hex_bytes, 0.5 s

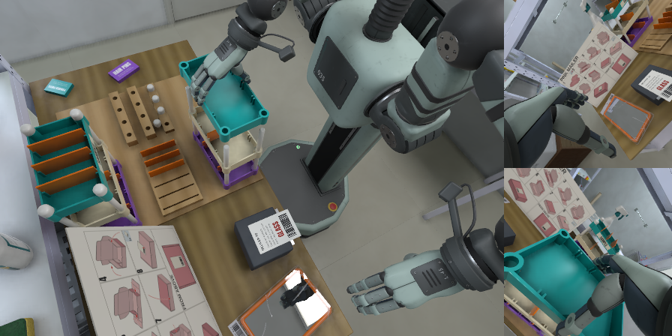R -24 484 419, 0 100 1, -85 1 -52, 81, tips 13 -21 98, 18 97 99, 4 97 102, -11 98 98. L 239 459 37, 0 100 0, 91 0 41, 81, tips 13 10 103, 18 -89 104, 3 -89 105, -11 -90 102. Base. Camera 1576, 7 90 44, 100 -8 0

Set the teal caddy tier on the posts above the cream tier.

83080489E8008008000008008008008008008008008008008008008008058017FD800800800000800800800800800800800800800800800800800800800
